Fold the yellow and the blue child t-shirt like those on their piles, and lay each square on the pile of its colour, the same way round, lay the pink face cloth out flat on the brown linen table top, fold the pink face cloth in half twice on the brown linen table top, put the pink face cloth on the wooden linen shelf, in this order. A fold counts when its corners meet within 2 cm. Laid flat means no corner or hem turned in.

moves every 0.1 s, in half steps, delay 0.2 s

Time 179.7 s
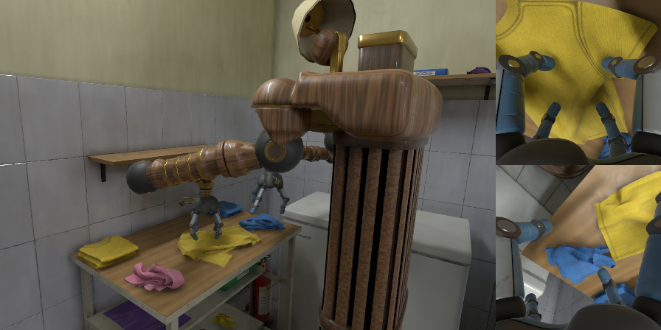C511 R530615590500600500419500559119t500430679i644500659m500569679r354500658e621554641 L455644573500600499420501559109t500564679i565500679m500435679r435500679e420557476

hold
hold
hold
R500498497
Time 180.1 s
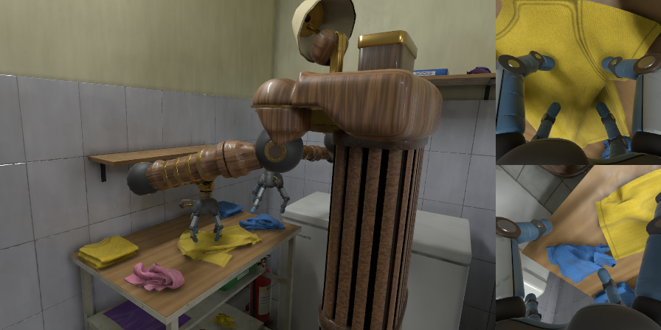C511 R530615590500600500419500559119t500430679i644500659m500569679r354500658e621554641 L455645573500600500420500559109t500564679i565500679m500435679r435500679e420557476

R499498496 L499498496
hold
R499498496
hold
R500498497500502500500
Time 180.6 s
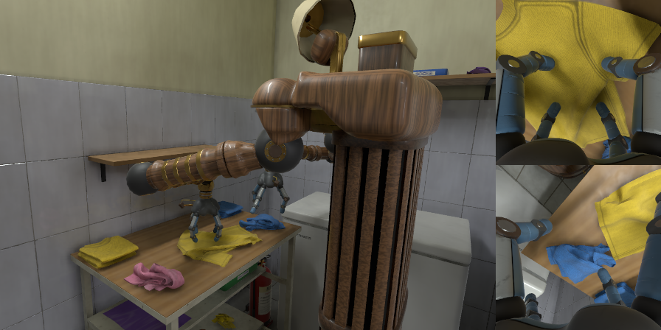C511 R530615590500600500419500559119t500430679i644500659m500569679r354500658e620554641 L455645572500600500420500559109t500564679i565500679m500435679r435500679e420557476

hold
L500504497
L500508497
L502510499
